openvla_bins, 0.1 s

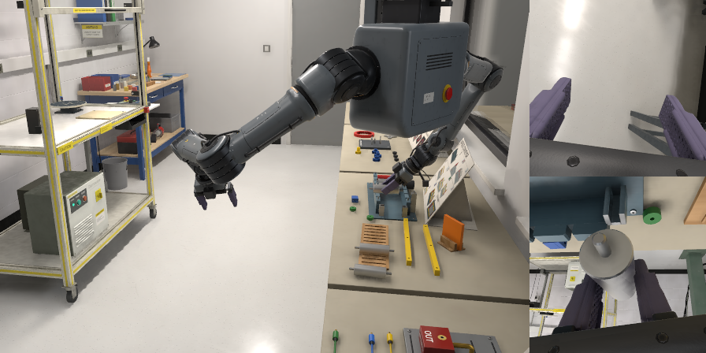R 486 47 2067, -63 62 47, -18 47 -86, 35. L -150 89 1707, 22 65 72, 97 -11 -20, 94. Base. Camera 1657, 0 -95 -31

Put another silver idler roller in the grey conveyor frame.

135 122 145 132 129 127 68 128 128 128 128 128 128 255 128 128 128
